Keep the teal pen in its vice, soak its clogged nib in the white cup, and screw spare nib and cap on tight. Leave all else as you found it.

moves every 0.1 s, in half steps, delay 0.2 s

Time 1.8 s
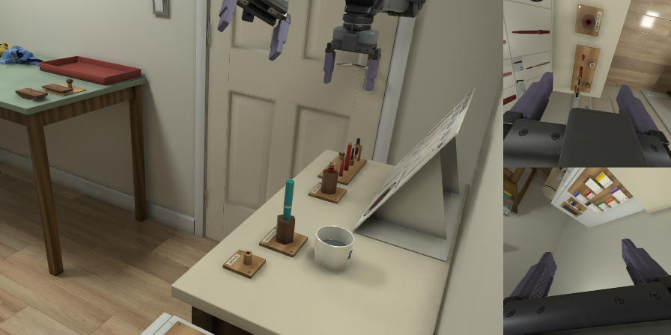C524 R502535453494564423584544530094e435492554 L561562518500600500413500548094e610515594

R422640666560482496500e430450523
R400620674564494500500e438452524
R390592671563504504500e448458523
R393568661559512504500e456462522
R405544638549516505500e467468517
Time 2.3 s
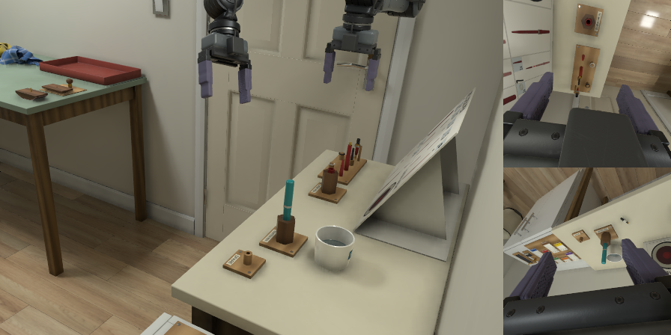C524 R483571495508593463577518562094e417480560 L561562518500600500413500548094e610515594

R424524610539514508500e477474512
R447512579529510505500e487482507
R472504543516506502500
hold
R500500500
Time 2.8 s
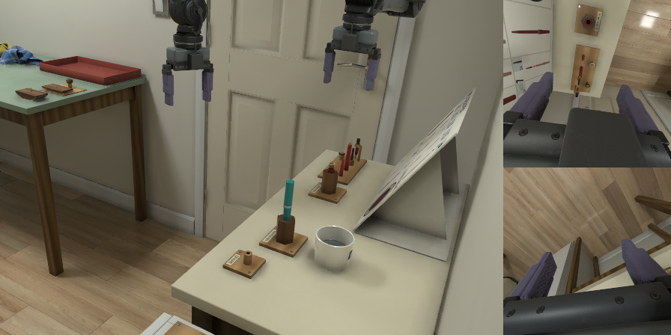C524 R462580526501600498583500556094e410473565 L561562518500600500413500548094e610515594

hold
hold
B500500501
B502499505
B506497514
B509495524
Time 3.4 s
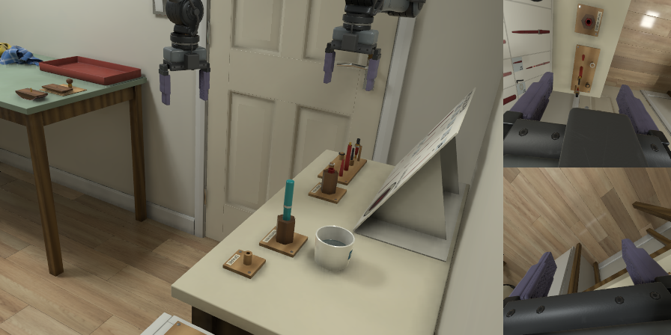C524 R462580527500600500583500556094e410473563 L561562518500600500412500548094e610515594

B513493533
B516491541
B520490549
B523489557
B525488563
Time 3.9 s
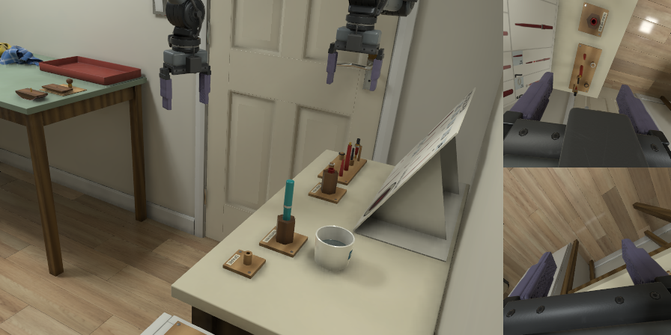C524 R464580514500600500576500565094e408473542 L564562518500600500407500537094e602515600

B527487568
B529486572
B530485576
B531485578
B531485580
